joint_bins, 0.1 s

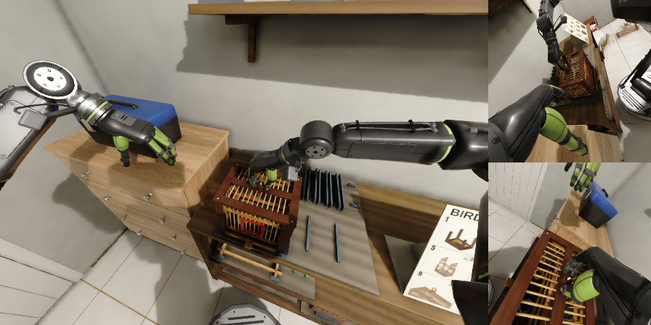R joints 109 48 -108 119 88 -43 18, 434 -80 1037, 1 3 -100, 56 83 3, 16, tips 15 29 125, 24 60 126, 7 59 126, -10 43 56, -22 41 51. L joints 80 52 -51 92 113 -96 -44, 452 226 1135, 0 0 -100, -1 100 0, 96, tips 15 12 123, 21 -106 124, 4 -106 125, -13 -107 122, -28 -104 102. Torso joints 450. Base. Camera 107 -6 1426, 74 -5 -67, -7 -100 0

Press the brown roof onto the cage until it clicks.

127 128 128 128 127 129 128 3 128 128 128 128 128 128 128 128 128 128 128 128 128 128 128 128 128 128 128 128 128 128 255 128 128 128 128 128 128 128 128 128 128 128 128 128 128 128 128 128 128 128
